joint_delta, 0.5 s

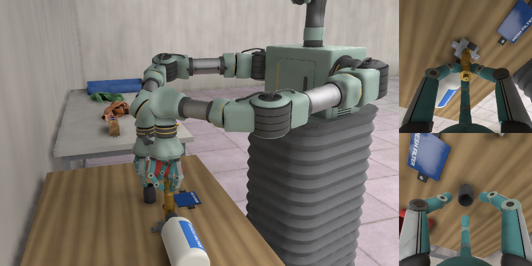R joints 92 34 -112 89 -111 83 -135, 540 -208 938, -1 0 -100, 96 -27 -1, 58, tips 0 -37 147, 32 18 146, -32 19 146. L joints 82 3 -84 67 -136 112 -110, 561 -28 990, 0 0 -100, -72 -69 0, 21, tips 0 20 147, 16 -8 146, -14 -9 146. Torso joints 445. Base. Camera 968 776 1433, -51 -80 -31, -84 54 -1

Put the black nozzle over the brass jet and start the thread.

R432484495460477442516500t500501500i500500500m500500500 L517504500512509513499522t500510499i509493501m490494501 B500500500
